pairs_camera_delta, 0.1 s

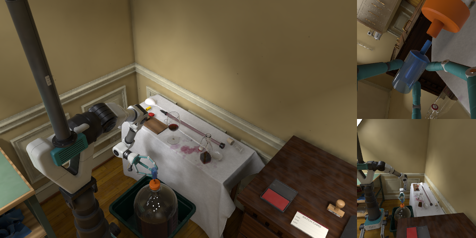R -142 323 1698, 82 42 -39, 57 -50 65, 40, tips 0 -32 199, 20 12 198, -20 12 198. Base. Camera 1992, 2 -77 -64

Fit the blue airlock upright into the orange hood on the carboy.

position x=+1 y=+7 z=+2 rotation rx=-1.7 ry=+0.7 rz=-0.9 grip=-15 thumb thumb_x=+0 thumb_y=+19 thumb_z=-4 index index_x=-6 index_y=-15 index_z=-3 middle middle_x=+4 middle_y=-12 middle_z=-2 | base forward=+0 left=+0 turn_left=+0.0
